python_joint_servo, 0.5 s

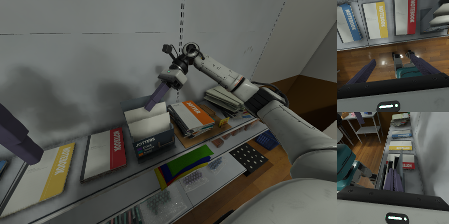R joints 80 46 -57 79 -56 90 -44, 498 -139 179, -12 77 -63, 98 -2 -21, 2. L joints 149 39 -110 107 -42 97 -117, 334 166 263, 0 0 -100, 0 -100 0, 128. Torso joints 392. Base. Head -28 36. Camera 147 -41 416, 71 -38 -59, -47 -88 0
right.servo_j([1.390, 0.803, -0.993, 1.385, -0.974, 1.578, -0.772])
right.gripper.move(0.002)
left.servo_j([2.595, 0.685, -1.911, 1.864, -0.742, 1.700, -2.046])
left.gripper.move(0.128)
torso.move(0.392)
base.move(0.000, 0.000, 0.000)
head.move(-0.486, 0.633)

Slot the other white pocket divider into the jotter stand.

right.servo_j([1.381, 0.805, -0.994, 1.386, -0.976, 1.574, -0.779])
right.gripper.move(0.012)
left.servo_j([2.594, 0.683, -1.912, 1.863, -0.742, 1.700, -2.046])
head.move(-0.485, 0.633)
